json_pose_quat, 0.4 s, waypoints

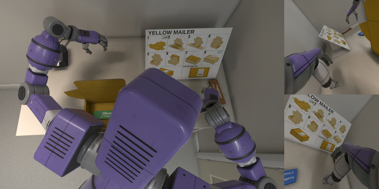R 499 -168 937, 8 1 -100, 98 17 8, 72, tips 15 3 125, 21 90 126, 4 90 125, -12 91 122. L 458 402 997, 6 -5 -100, -70 71 -8, 60, tips 15 -10 124, 21 -84 125, 4 -84 125, -12 -85 122. Base. Camera 144 -18 1721, 28 14 -95, 48 -87 1
{"right": {"position": [0.499, -0.168, 0.937], "rotation": [0.028, 0.642, 0.766, 0.032], "gripper": 0.072, "thumb": [0.015, 0.003, 0.125], "index": [0.021, 0.090, 0.126], "middle": [0.004, 0.090, 0.125], "ring": [-0.012, 0.091, 0.122]}, "left": {"position": [0.458, 0.402, 0.997], "rotation": [0.019, -0.382, 0.923, -0.036], "gripper": 0.060, "thumb": [0.015, -0.010, 0.124], "index": [0.021, -0.084, 0.125], "middle": [0.004, -0.084, 0.125], "ring": [-0.012, -0.085, 0.122]}, "base": [0.000, 0.000, 0.000]}

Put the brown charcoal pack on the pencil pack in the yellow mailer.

{"right": {"position": [0.498, -0.168, 0.937]}, "left": {"position": [0.456, 0.402, 0.998], "rotation": [0.021, -0.382, 0.923, -0.038], "thumb": [0.015, -0.009, 0.124]}, "base": [0.022, 0.000, -0.059]}
